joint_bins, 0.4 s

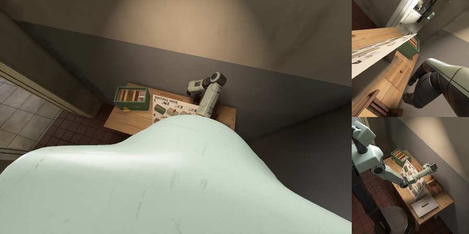R joints 11 23 87 39 -102 -93, 626 18 211, 20 0 -98, 1 100 0, 13, tips 19 34 149, 20 79 150, 8 52 90, -13 49 79. Torso joints 809. Base. Camera 87 15 966, 39 10 -91, 25 -97 0

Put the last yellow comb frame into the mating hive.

152 137 97 127 131 98 28 128 128 128 128 128 128 128 128 128 128 128 128 128 128 128 128
